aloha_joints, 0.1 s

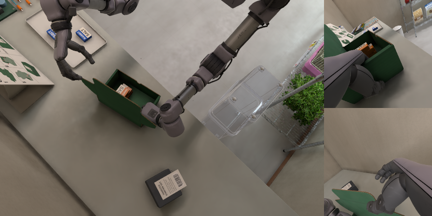R joints 53 6 82 52 -88 31, 684 -126 1180, -11 81 -58, 99 13 0, 57, tips 15 11 124, 24 83 126, 5 83 125, -14 83 122, -36 84 110. L joints 39 -4 64 42 -102 -74, 564 108 867, -12 -11 -99, -3 99 -11, 3, tips 17 -39 122, 21 -58 125, 5 -56 124, -12 -55 121, -30 -57 109. Torso joints 477. Base. Camera 874 239 1961, -31 -9 -95, -62 77 13
[0.680, -0.068, 1.108, 0.726, -1.784, -1.296, 0.03, 0.017, -0.039, 0.122, 0.021, -0.058, 0.125, 0.005, -0.056, 0.124, -0.012, -0.055, 0.121, -0.030, -0.057, 0.109, 0.918, 0.098, 1.436, 0.912, -1.544, 0.543, 0.60, 0.015, 0.011, 0.124, 0.024, 0.083, 0.126, 0.005, 0.083, 0.125, -0.014, 0.083, 0.122, -0.036, 0.084, 0.110, 0.477, 0.000, 0.000, 0.000]

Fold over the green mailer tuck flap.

[0.672, -0.067, 1.108, 0.722, -1.779, -1.297, 0.00, 0.020, -0.062, 0.112, 0.020, -0.046, 0.121, 0.005, -0.046, 0.119, -0.010, -0.051, 0.119, -0.031, -0.057, 0.109, 0.913, 0.097, 1.443, 0.909, -1.544, 0.543, 0.60, 0.015, 0.011, 0.124, 0.024, 0.083, 0.126, 0.005, 0.083, 0.125, -0.014, 0.083, 0.122, -0.035, 0.084, 0.110, 0.477, 0.000, 0.000, 0.000]
